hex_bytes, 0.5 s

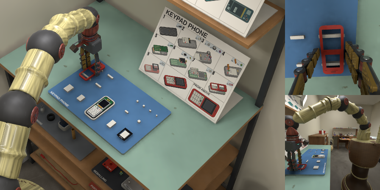R -167 1461 1386, 0 100 0, -73 0 69, 58. Camera 1502, 3 76 65, 100 -3 0

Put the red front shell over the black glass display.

8017FE7EF7FA803800A5C
